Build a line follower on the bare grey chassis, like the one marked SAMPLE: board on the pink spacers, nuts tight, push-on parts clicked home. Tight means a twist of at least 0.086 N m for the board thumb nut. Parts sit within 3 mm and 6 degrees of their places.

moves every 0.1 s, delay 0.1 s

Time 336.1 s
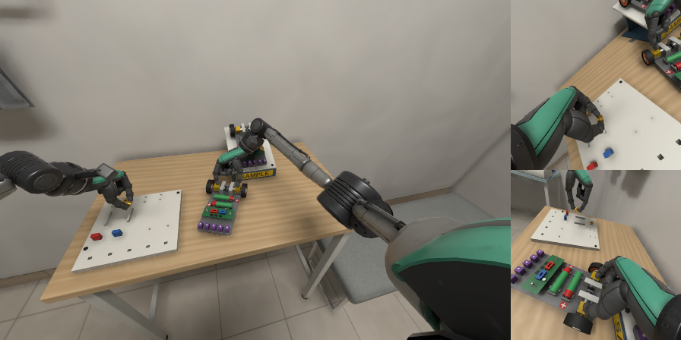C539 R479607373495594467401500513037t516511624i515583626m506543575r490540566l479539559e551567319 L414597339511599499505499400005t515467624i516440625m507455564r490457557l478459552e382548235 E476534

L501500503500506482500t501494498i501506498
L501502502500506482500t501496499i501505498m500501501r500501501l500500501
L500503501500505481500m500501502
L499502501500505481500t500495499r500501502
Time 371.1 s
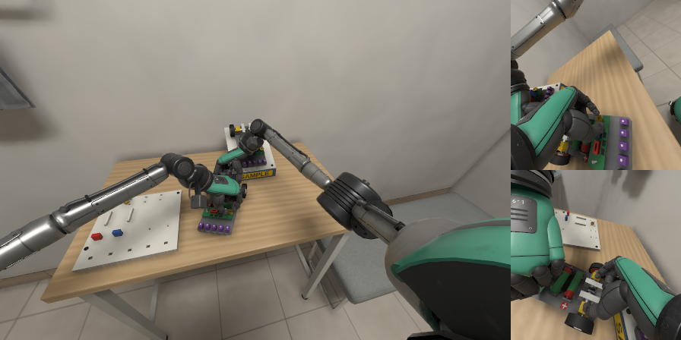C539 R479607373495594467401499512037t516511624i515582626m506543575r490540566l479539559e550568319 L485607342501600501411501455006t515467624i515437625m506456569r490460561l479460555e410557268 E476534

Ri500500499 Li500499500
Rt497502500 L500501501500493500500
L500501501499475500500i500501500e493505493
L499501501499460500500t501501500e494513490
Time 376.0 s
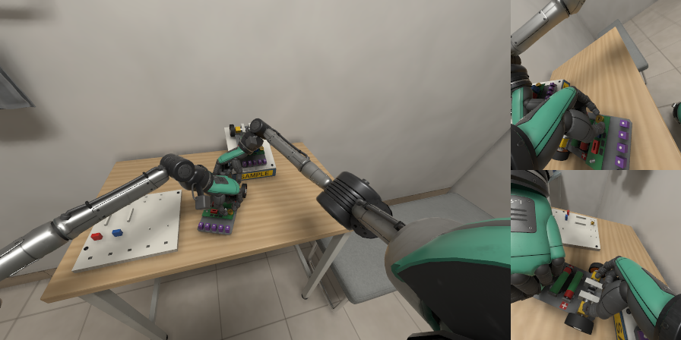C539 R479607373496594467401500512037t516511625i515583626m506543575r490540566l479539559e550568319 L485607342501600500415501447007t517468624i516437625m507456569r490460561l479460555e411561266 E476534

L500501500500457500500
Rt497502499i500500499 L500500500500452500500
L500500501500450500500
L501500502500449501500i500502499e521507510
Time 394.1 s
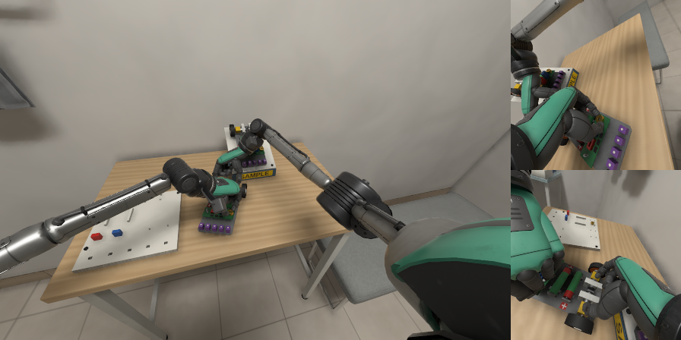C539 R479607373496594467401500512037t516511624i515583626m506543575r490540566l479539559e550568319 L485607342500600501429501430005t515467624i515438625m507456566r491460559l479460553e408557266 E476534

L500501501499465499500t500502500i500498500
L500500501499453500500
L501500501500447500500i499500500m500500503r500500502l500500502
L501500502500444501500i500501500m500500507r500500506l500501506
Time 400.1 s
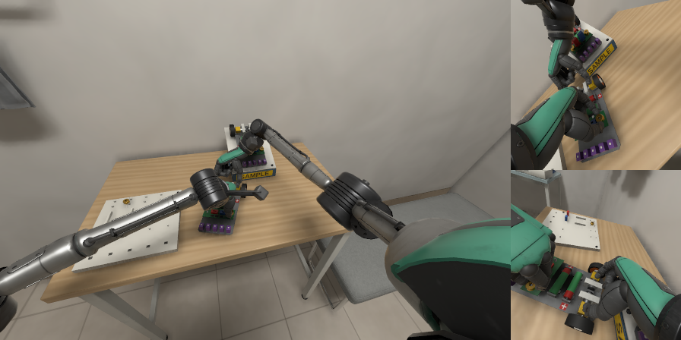C539 R479607373495594467401499512037t516511624i515582626m506543575r490540566l479539559e551568319 L485607342501600500498500400005t515466624i516435625m507457567r491459560l479460554e414563267 E476534

L500499502501475501500l500500497
Rt497503500 L499500502500502501500m500500497r500500497l501500498
Rt496502501 L499500502500530501500t503488496i502510497m500500497r500499497l501499498
L499501501500548500500m500500497l501499498
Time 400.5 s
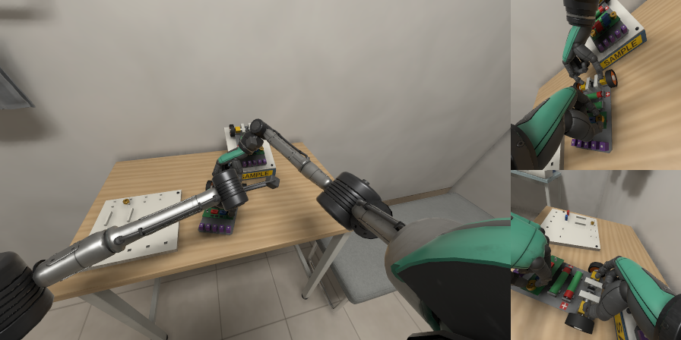C539 R479607373496594467401500512036t516512624i515582625m506543575r490540566l479539559e550568319 L485607342500600500529500404002t514465623i516438624m506456568r490460561l479461555e421564271 E476534

L499501501500554500500m500500497r500499497l500500498e467488486
Rt497503500 L499500502500553499500m500500497l500500498
Ri500501501 L500500502500550499500e483484495
L500500501501545498500t500492498i501508498m500499499r500499499
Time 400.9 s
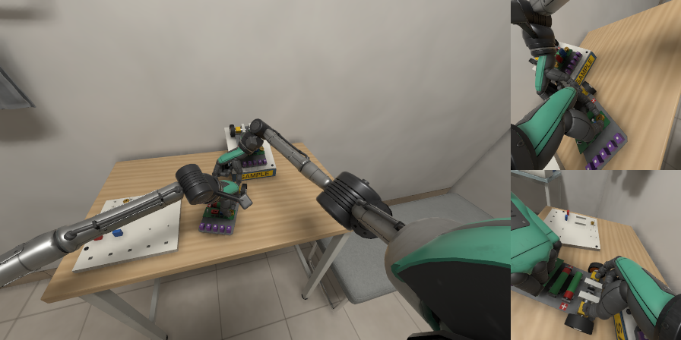C539 R479607373496594467401500512037t516511625i515582625m506543575r490540566l479539559e550568320 L485607342500600500455500411002t516464623i516438624m507456564r490458558l479460552e410560266 E476534

L500500501501528498500t500497499i500503499m500500501r500499500
L500500501500511499500t500501500i500499500r500500501l500500501
L500501501t500501500i500499500e500497502
hold
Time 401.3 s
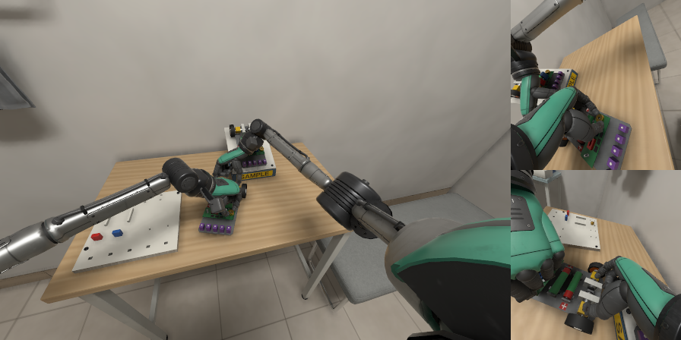C539 R479607373495594467401499512037t516511624i515582626m506543575r490540566l479539559e550568319 L485607342501600501428501431004t515465624i515437625m507456564r490458558l479459552e408557266 E476534

L499500502500500500500
Rt496502500
L500501501
Ri499500499 L500501501
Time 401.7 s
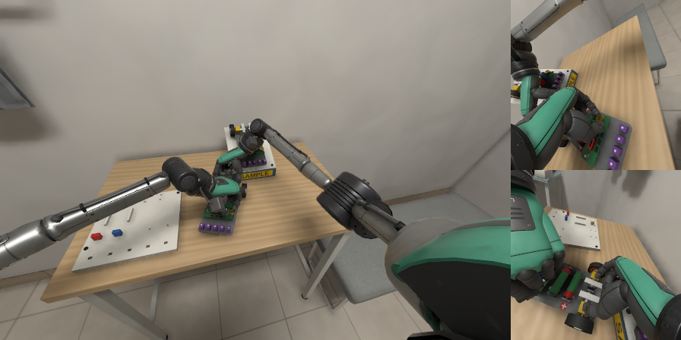C539 R479607373495594467401499512036t516512624i515582626m506543575r490540566l479539559e550568319 L485607342501600501428501431005t515466624i516436625m507456564r490458558l478460553e408556266 E476534

Lt501500499
hold
Lt501499499
Rt496502500i501500500 Lt500499500
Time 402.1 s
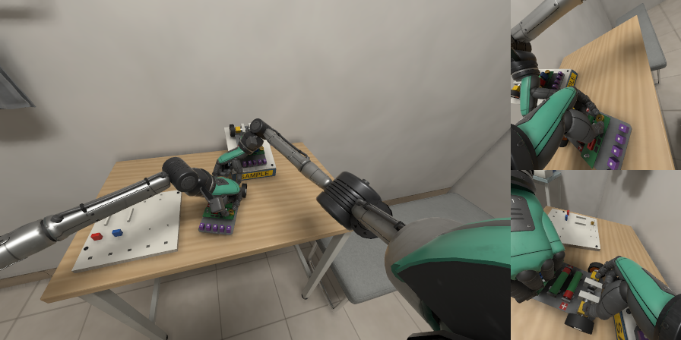C539 R479607373496594467401500512037t516511624i514582625m506543575r490540566l479539559e550568319 L485607342501600501428501431005t516466623i516436625m507456564r490458558l478460553e408556266 E476534

hold
hold
L501501500500481500500e500507497
L501501500500462500500
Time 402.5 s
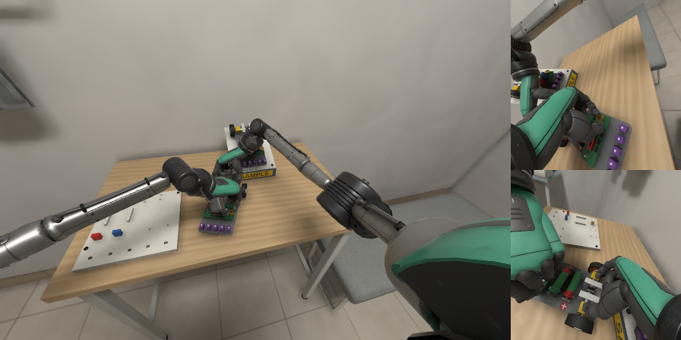C539 R479607373496594467401500512037t516511624i515582625m506543575r490540566l479539559e550568319 L485607342500600500429501429005t516466623i516436625m507456564r490458558l478459553e408556266 E476534

L501501500500452500500
L501501501500448500500t499503501i499498500m500500506r500501505l500501504
Rt496501500 L501500502500444500500t500498500i500504499m500500509r500501507l501501506
L501499502500444500500t500492498i501509498m500500505r500501503l501501503e538509517
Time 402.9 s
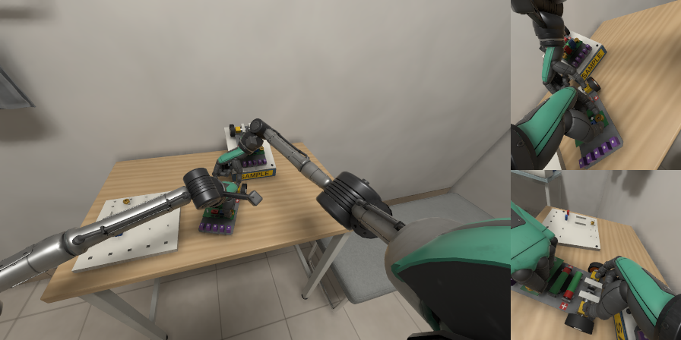C539 R479607373496594467401500512037t516511624i515582625m506543575r490540566l479539559e550568320 L485608342501600500492500400007t515467624i515435625m507457568r490459561l478460555e411561267 E476534

L501499502500460501500t501488497i502513497m500499498r499499498l500499498
Lm500500497r500500497l500500498
L500501501500512501500t502488496m500500497r500500497l500500498
L499501501500537501500t503488496i502511497m500500497r500499497l501499498
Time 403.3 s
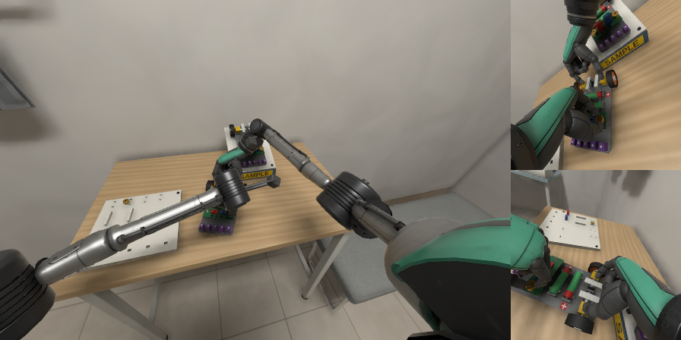C539 R479607373496594467401500512037t516511624i515582625m506543575r490540566l479539559e550568319 L485607342501600501535500406003t514465624i516439624m507456569r490459561l479460555e422564271 E476534

Ri499500501 L499501501500551500500r500500497l501499498e465489486
L499501501500555500500m500500497r500499497l500499498
L500501501500553499500
Ri500501500 L500501501500550499500t501489497i501512496m500499498l500499498e487485497
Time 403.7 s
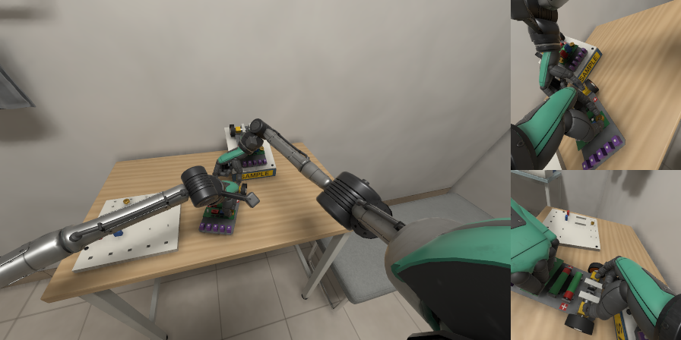C539 R479607373496594467401500512037t516511624i515582626m506543575r490540566l479539559e550568320 L485607342499600500465500406002t516464623i516438625m507456565r490458558l479459553e411560267 E476534

L500501501500541499500t500493498i500507498m500500499l500500499
L500501501500522499500t500499500i500501500m500500501r500500501l500500501
L500501501500500499500t500501500i501499500
Ri500501500 L501502500500476499500t500501500i501498500e503521493
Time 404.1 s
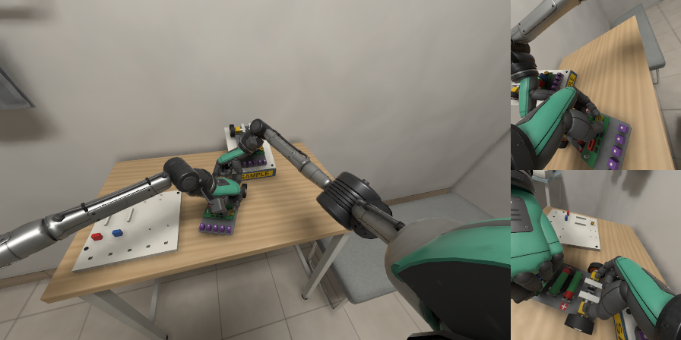C539 R479607373496594467401500512037t516511624i515582626m506543575r490540566l479539559e550568319 L485607342500600501427501432004t516466624i515438625m507456565r490458557l478459552e408556266 E476534

L500502501499457500500t500501500e509529493
Ri500502500 L500501502500447500500i500499500
Rt497502500 L500499503500444500500t500502500i499499500m499500509r500502508l501502507e523509510
L501499502501443500500t500496499i499505499m499500508r500502507l501502506
